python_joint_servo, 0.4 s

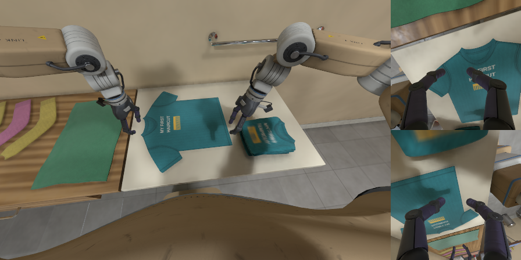R joints 90 39 -90 101 -77 12 -10, 369 -194 936, -11 29 -95, -95 24 19, 42, tips 0 -29 146, 0 29 147. L joints 104 20 -114 88 -71 12 -36, 429 203 925, 0 0 -100, 97 -24 0, 42, tips 0 30 146, 0 -29 147. Torso joints 524. Base. Head -7 57. Camera 90 -9 1379, 53 -7 -84, -12 -99 0
right.servo_j([1.567, 0.672, -1.568, 1.768, -1.347, 0.216, -0.182])
right.gripper.move(0.042)
right.move_thumb(0.000, -0.029, 0.146)
right.move_index(0.000, 0.029, 0.147)
left.servo_j([1.812, 0.347, -1.988, 1.543, -1.238, 0.216, -0.622])
left.gripper.move(0.042)
left.move_thumb(0.000, 0.030, 0.146)
left.move_index(0.000, -0.029, 0.147)
torso.move(0.524)
base.move(0.000, 0.000, 0.000)
head.move(-0.122, 1.002)

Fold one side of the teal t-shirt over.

right.servo_j([1.741, 0.531, -1.783, 1.735, -1.327, 0.192, -0.267])
left.servo_j([1.744, 0.316, -1.989, 1.515, -1.214, 0.168, -0.522])
left.move_thumb(0.000, 0.029, 0.147)
